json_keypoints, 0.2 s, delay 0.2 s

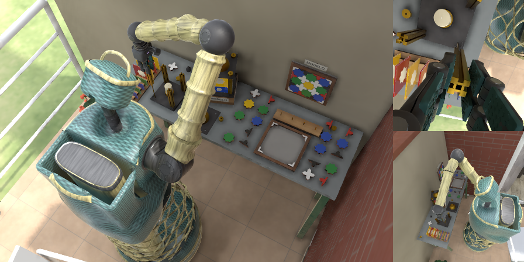R 448 160 262, 0 0 -100, -100 4 0, 19. Base. Camera -401 -694 1678, 40 29 -87, 49 -87 -6
{"arm": {"points": [448.3, 159.7, 381.6, 467.5, 158.9, 261.5, 428.2, 160.4, 261.6]}, "base": [0.0, 0.0, 0.000]}

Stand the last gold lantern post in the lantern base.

{"arm": {"points": [447.9, 159.2, 307.9, 462.7, 158.5, 187.9, 434.2, 159.6, 187.8]}}
